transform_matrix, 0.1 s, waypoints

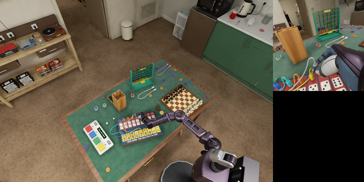R 714 -219 132, 76 16 -63, 23 -97 2, 1, tips 13 30 104, 13 50 106, 6 37 54, -9 36 48, -18 34 44. Base. Camera 395 380 1472, 27 -52 -81, -88 -47 0
matrix: 0.612 0.228 0.757 0.714 0.161 -0.973 0.164 -0.219 0.774 0.022 -0.632 0.132; gripper: 0.001; thumb: 0.013 0.030 0.104; index: 0.013 0.050 0.106; middle: 0.006 0.037 0.054; ring: -0.009 0.036 0.048; little: -0.018 0.034 0.044
base: 0.000 0.000 0.000

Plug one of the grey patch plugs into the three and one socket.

matrix: 0.599 0.309 0.739 0.716 0.217 -0.951 0.221 -0.235 0.771 0.028 -0.637 0.106; thumb: 0.013 0.039 0.102; index: 0.014 0.042 0.103; little: -0.018 0.035 0.044
